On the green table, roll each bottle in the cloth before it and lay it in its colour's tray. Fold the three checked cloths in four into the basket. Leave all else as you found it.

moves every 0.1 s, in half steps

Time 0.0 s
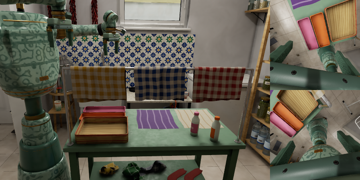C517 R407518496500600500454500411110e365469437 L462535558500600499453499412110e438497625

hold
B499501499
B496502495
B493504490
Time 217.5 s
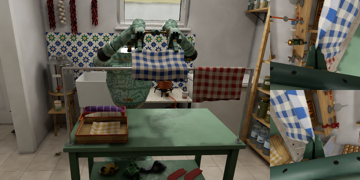C517 R508523495504558418503418443002e450536560 L553523497505558418497582557002e596536578

R497492538e486494499 L499492540
R499492540 L499494542500500500500
R499492544 L499492544
R499494544500500500500 L501494544500500500500
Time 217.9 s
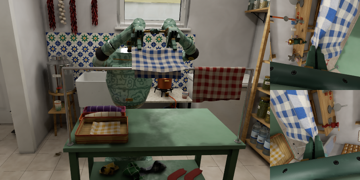C517 R507522505504557418503418443002e447534559 L553522507504557418497582557002e600534583

R499494540498500500500 L501494540
R499496538 L499496536500500500500
R500496532 L500498530498500500500
R500498526e490482505 L500498526
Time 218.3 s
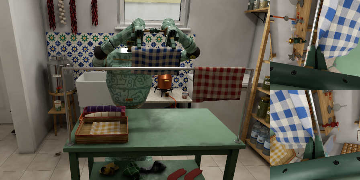C517 R507521513505556417503417444002e445532560 L553521515504556417497583556002e603533587

R500504520502500500500e483478507 L500504520502500500500
R499512516504500500500e486482505 L501512516506500500500
R501522514506500500500e490494501 L501522514506500500500
R503530514506500500500e490504497 L503530514506500500500
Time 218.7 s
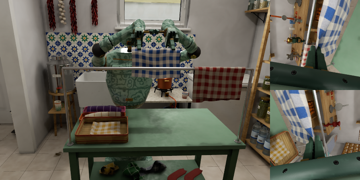C517 R507524517504558419503419442002e442529560 L553524519504558419497581558002e605533589

R503538514506500500500e492510493 L503538514506500500500
R503544512506500500500e493516491 L503544514506500500500
R503550512506500500500 L503550512506500500500
R503554510506500500500 L503554510506500500500
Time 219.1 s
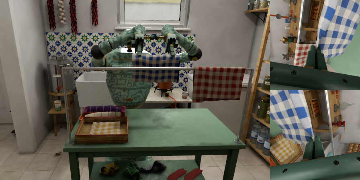C517 R508534519504561421503421439002e440532559 L554534522504562421497579562002e609537591

R503554508506500500500 L503554508506500500500
R503554508506500500500 L501554508
R503552508506500500500 L504552506504500500500
R504550506506500500500e499528488 L504550504506500500500
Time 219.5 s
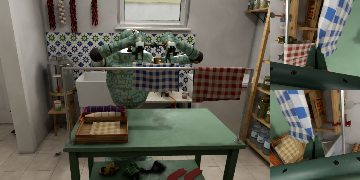C517 R509546521504565424504424435002e439537557 L555546523504564424497577564002e612543592

R504546502504500500500 L504548502506500500500
R504548498504500500500 L502546500506500500500
R504546496504500500500 L502544498506500500500
R502548496506500500500 L504546494
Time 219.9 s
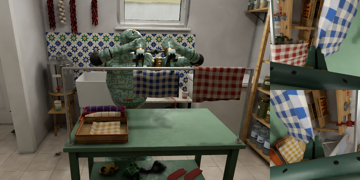C517 R510557520503567426504426433002e439543555 L555557523504568427496574568002e614547593

R505548492 L505548492504500500500
R505548490504500500500e503544492 L503550490506500500500
R503550490506500500500 L503550488
R503550488 L505548488504500500500
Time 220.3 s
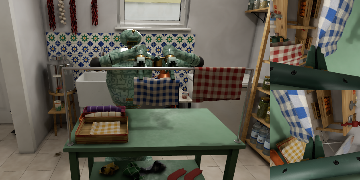C517 R511568518503570429504429430002e439552553 L556568520504570429496571570002e615553593

R505548488504500500500 L505548488506500500500
R505548488504500500500 L503548488
R503548486504500500500 L503546488504500500500
R501546486504500500500 L503544488504500500500
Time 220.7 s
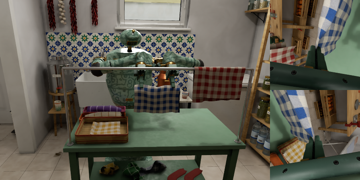C517 R512579515503572431504431428002e440560553 L557579517503573431496569573002e615558592

R501544488504500500500 L503544488504500500500
R503544490504498500500 L503544488504500500500
R503544490504498500500 L503544488504500500500
R501544488504500500500e502540504 L503544488504500498500
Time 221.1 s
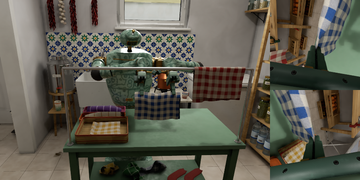C517 R512589512503575433504433426002e440567553 L558589514503575434496566575002e614562591

R501544488e502536504 L501544490
R503542490502500500500 L501542490502500500500
R501534492504500498500 L503534492
R500526494 L502526494504500500500
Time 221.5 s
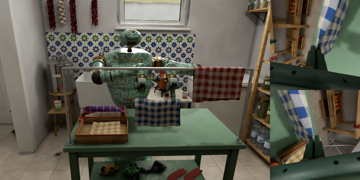C517 R513598509503576435504435424002e440573553 L559598511504576435496565576002e614566591

R498514498 L500514498
R500504500
hold
hold
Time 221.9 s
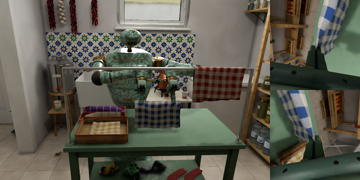C517 R513600508504576436504436424002e440575554 L559600511504577436496564577002e614567590

hold
hold
hold
hold
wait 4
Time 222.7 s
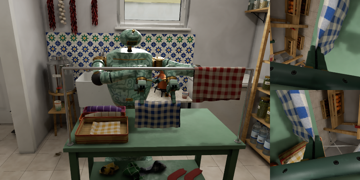C517 R513600509504576436504436424002e440575554 L559600511504577436496564577002e614567590

R500506504 L500506502
R500514506502500500500 L502514504
R500520506 L502520506
R500522506 L501522508502500500500
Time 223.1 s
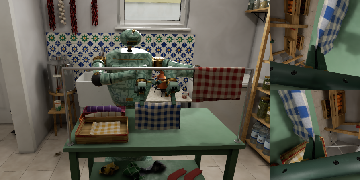C517 R513603509504577436504436423002e440576554 L559603511504577436496564577002e614568591

R499524508502500500500 L501524510
R499524510 L501522510502500500500
R501522516504500500500 L499522516504500500500
R500520520 L498522520504500500500
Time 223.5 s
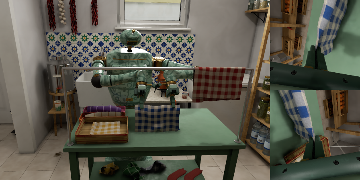C517 R513609512503578438504438422002e440579554 L559609514504579438496562578002e615570592

R500518528504500500500 L500520526504500500500
R498518532506500500500 L499520534506500500500
R497520534 L497520536506500500500
R497524534504500500500 L497520534504500500500
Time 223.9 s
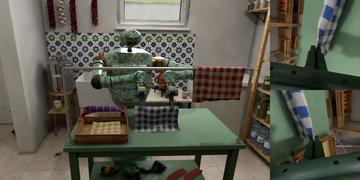C517 R513614519503580440504440420002e439582555 L559614521503581441496559581002e616571595

R498526532506500500500 L498524532504500500500
R498526532506500500500 L498528532506500500500
R498530532504500500500 L498530532506500500500
R498532532504500500500 L498532530504500500500
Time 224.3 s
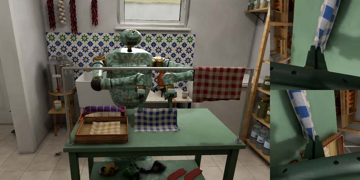C517 R512620525503582443504443418002e438585556 L559619527503582444496557582002e618573598

R498532532506500500500 L498532530504500500500
R500532532506500500500 L498532532506500500500
R500532530504500500500 L498532532506500500500
R498530530504500500500 L500530530504500500500
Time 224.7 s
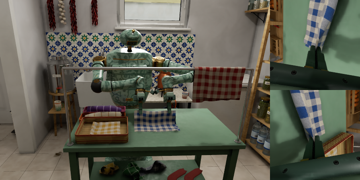C517 R512627532503584446504446416002e438589557 L558627534503584447495554584002e619575601

R498528530506500500500 L498528530504500500500
R498528532506500500500 L498528532506500500500
R499528534504500500500 L497528534
R499528534504500500500 L497528534504500500500
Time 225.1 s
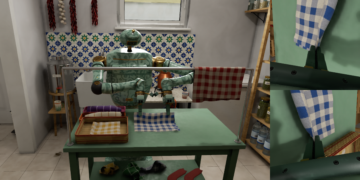C517 R511633538503586449504449414002e438592558 L558633541503586449495551586002e620577603

R497526534506500500500 L498526532506500500500
R498526532506500500500 L498526532
R498524528504500500500 L498524530504500500500
R498520526504500500500 L498520526506500500500
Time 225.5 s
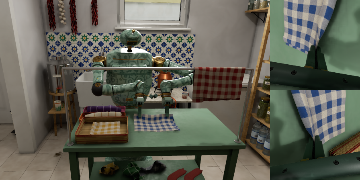C517 R511640546502588452504452412002e438596560 L557640548502588453495547588002e620579606

R498516522506500500500 L500516520506500500500e502498502
R499512516 L501512516e502496502
R499506510502500500500 L499506510502500498500
hold
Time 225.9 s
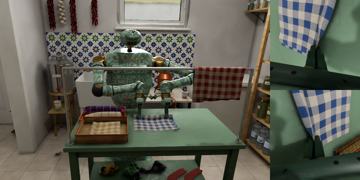C517 R511642549502589454505454411002e438597560 L557642551503589455496545589002e620579606

hold
R500500500
L500498500
hold
R500498500500500500510 L500498502500500500510
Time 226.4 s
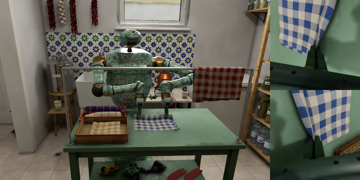C517 R511642549502589455505454411002e438597561 L557642551503589455495545589003e620579606

R500498502502500500508 L500498502502500500509
R500498504502500500519 L500498504502500500510
R500498504502500500500 L500498504502500500500
R499498508504500500513 L499498508504500500507
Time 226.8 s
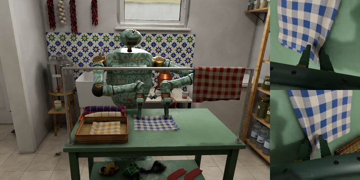C517 R511642549502590456505456410021e438597560 L557642552503590456495544590022e620579606

R499496514506500500500 L499498514504500500500
R498496520506500500500 L498496520506500500500
R498496524506500500500 L498496526506500500500
R498494524506500500500 L498494524506500500503
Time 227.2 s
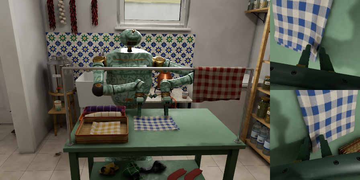C517 R511642553502592460505460409023e439596560 L557641556503591460495540591023e621578607

R498492520506500500500 L498494520506500500500
R499488514508500501505 L499486512508500501500
R500478506512500499500 L500478506512500501500
R500472502516500499500 L498472502516500501504
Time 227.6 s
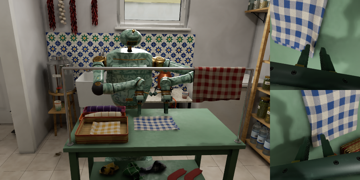C517 R511638556502595467505467406028e439594559 L557638559502595467495533594030e621576607

R500470500516500501500e500482494 L498470500516500501500
R500478500512500501500e502488496 L500476500512500501500
R500488500e502494498
hold
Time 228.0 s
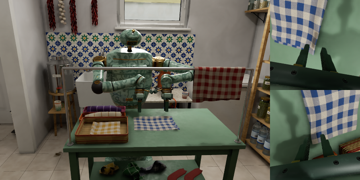C517 R511634556502597474505474404028e438591558 L557634559501597474495526596030e621573605

hold
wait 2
R504498500504516500506 L495496490504516498505
R508496501506530498512 L492494475508530497510
R510492501508534497500 L489492465508534499500
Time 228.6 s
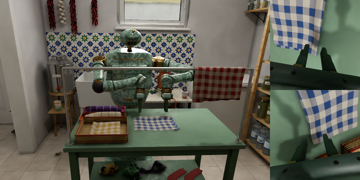C517 R511634556499597477494476403040e440589557 L556633556500597477506523597030e620573603

R512492503508534497504 L487492463508534499515
R514490503506534496500 L487492459508532497500
R514490503506532496506 L485490455506532496505
R514490501508532497500e518488499 L486488453506534498500
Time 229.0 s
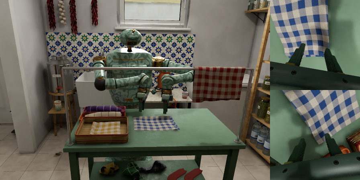C517 R514632557496598483469483407050e444584557 L553632547497599484531517594050e616574595

R516490499508534497504e520490502 L485490455508534499505
R518492501508534497500 L485492457508534497500
R518492501508534497505 L483492459506534496505
R518494501508534497500 L483494463506534498500
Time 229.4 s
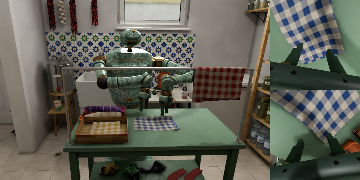C517 R518630557495599490448489416059e448581557 L550630538496599490552511584060e609574586

R518496499506532496504 L484496467506532498503
R518500499504532496500 L484500473504532496500
R520502498502534498500 L484502475502534496503
R522506496500534498500 L482504477500534498500
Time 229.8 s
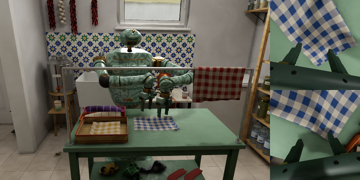C517 R523630556495600496425494434063e452579557 L546630530496600496575505566066e603575580

R523508494500532496505e519506507 L480508476500532498503
R523508492500532496500e517510507 L480510478500532498500
R525510490500534496504 L480510478500534498503
R525512490500534496500 L479512480500534498500
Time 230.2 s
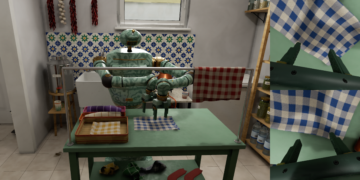C517 R528632554497600498410496456072e457580559 L541632525497600498590504544072e597578575

R523512492500532496500 L481512483500534496503
R521512494500532498500 L483510485500534496500
R519510493500534498505 L483510487502532498503
R517508493500534496500 L487508489502532498500
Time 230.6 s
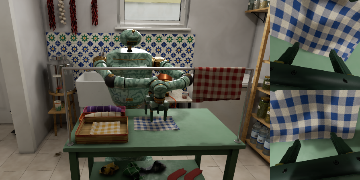C517 R533635552498600499402498480077e461580561 L537635521499600500598501520078e591580571

R512506497500530496500 L491506491500530498500
R506502498500518498500 L494502496500518498500
L498498500500506500500
L500498502
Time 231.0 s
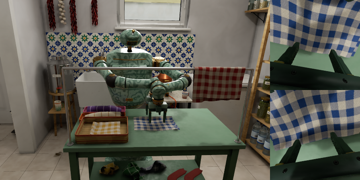C517 R535636551500600500400500495077e463580562 L536636520500600500600500505078e588581570

hold
R500502502 L500502502
R500514500 L500514500
R502526496 L502528500
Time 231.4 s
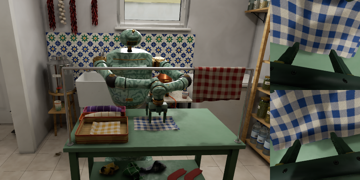C517 R535637551500600500400500495077e463581562 L536637520500600500600500505078e589582570

R504532496 L502534500
R504532498 L502532500
R502524500 L500524500
R500514500 L500516500
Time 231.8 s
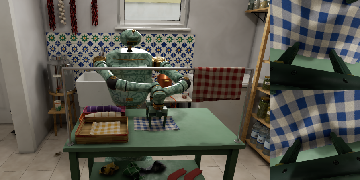C517 R536644550500600500400500495077e464585564 L537644519500600500600500505078e588586571

R500510500 L498510500
R500508500 L500508502
R500506502 L500506502
R498508502 L500506502
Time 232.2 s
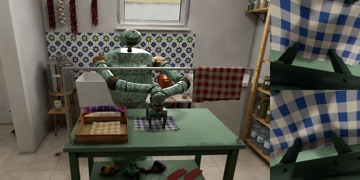C517 R536645550500600500400500494077e464586564 L536646519500600500600500505078e587587571

hold
hold
R500508500502500502494 L500506502500502498494
hold
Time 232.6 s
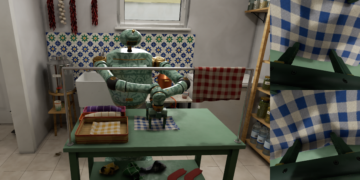C517 R536645550501600500400501495072e464586564 L536646519500600499600500505072e588587571

hold
hold
R496508500500500502494 L502504500502500498494
hold
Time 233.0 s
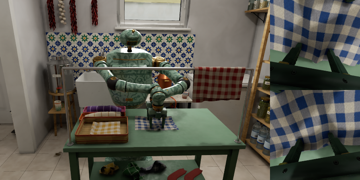C517 R536645550501600500400501494066e464586564 L536646519500600500600500505066e587587571

hold
hold
R498508500500502502494 L502506500500500498494
hold
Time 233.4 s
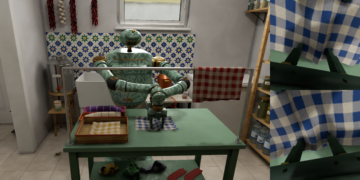C517 R536645550501600500400501495060e464586564 L536646519500600500600500505061e587587571

hold
hold
R496508500500500502495 L504506502502500500494
hold
L502504500500500498500
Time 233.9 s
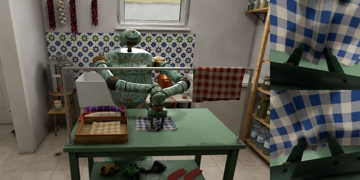C517 R536645551501600500400501495055e464586564 L536646519499600500600501505055e588587571

hold
R498508500502500502494 L502506500500500498495
hold
hold
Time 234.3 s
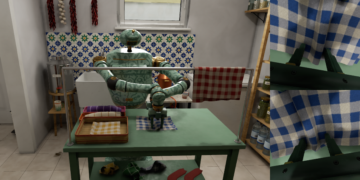C517 R536645551501600500400501495050e464586564 L536646519500600499600500505050e587587571

hold
R496508500500500502494 L502504502502500498494
hold
L502506500
hold
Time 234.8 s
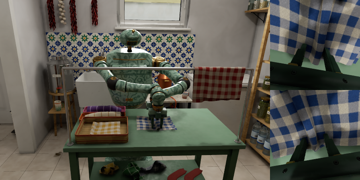C517 R536645551501600500400501495044e464586564 L536646519500600500600500505044e587587571

R498508500500500502494 L502506500500500500494
hold
hold
hold
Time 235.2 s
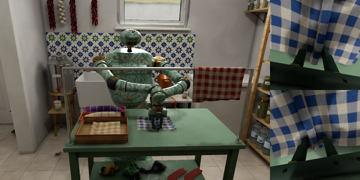C517 R536645551500600500400500495038e464586564 L536646519500600499600501505038e587587571

R498508500500500500494 L502504502502500498495
hold
L502506500
hold
R498508500502500502494 L502506500500498500494
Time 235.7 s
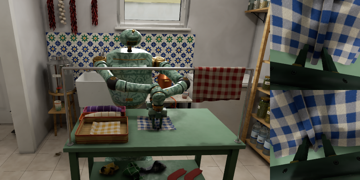C517 R536645551501600499400501495033e464586564 L536646519500600500600500504034e587587571

hold
hold
hold
R496508500500500500494 L502504502500500498494
